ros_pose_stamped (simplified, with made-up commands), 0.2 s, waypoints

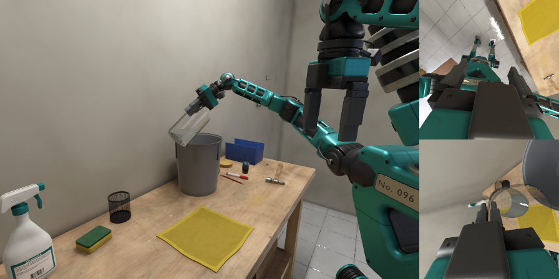R 489 -620 419, 80 8 -60, -55 -33 -77, 10. L 281 -41 463, 0 0 -100, 0 -100 0, 94. Camera 575 331 545, -18 -95 -25, -98 18 2
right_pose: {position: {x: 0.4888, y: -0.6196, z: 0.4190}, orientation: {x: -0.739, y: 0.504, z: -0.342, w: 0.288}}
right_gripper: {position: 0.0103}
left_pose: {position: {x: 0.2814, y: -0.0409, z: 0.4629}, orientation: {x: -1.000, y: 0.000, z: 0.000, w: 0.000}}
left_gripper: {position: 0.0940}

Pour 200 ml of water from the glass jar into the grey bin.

right_pose: {position: {x: 0.5039, y: -0.6493, z: 0.4220}, orientation: {x: -0.719, y: 0.503, z: -0.359, w: 0.318}}
right_gripper: {position: 0.0004}
left_pose: {position: {x: 0.2808, y: -0.0401, z: 0.4631}, orientation: {x: -1.000, y: 0.000, z: 0.000, w: 0.000}}
